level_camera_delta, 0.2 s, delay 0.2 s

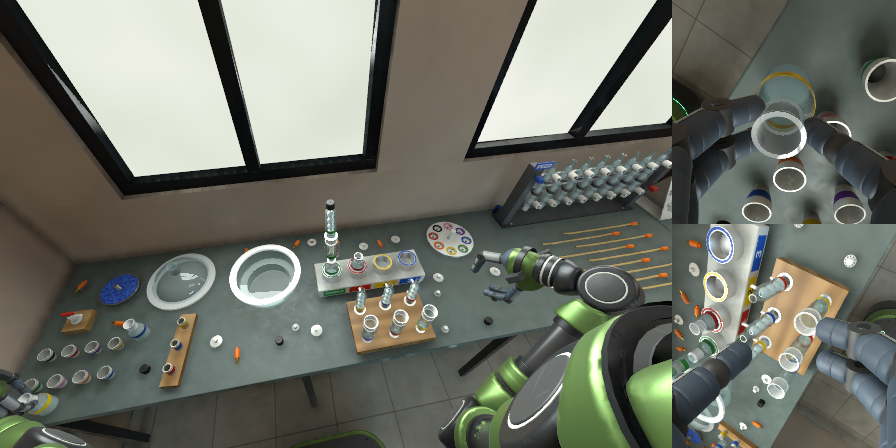R 359 582 352, -23 91 34, 52 41 -75, 41, tips 0 -29 145, 12 28 147, -12 28 147. L -809 842 150, 4 100 -5, -64 6 76, 22, tips 0 19 144, 12 -20 147, -12 -19 146. Base. Camera 1692, 0 74 67, 100 0 0

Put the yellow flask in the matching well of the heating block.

R500500500500500500501t500499500i500500500m500500500 L553435535493517494485t500486496i500514495m500512496 B500500500
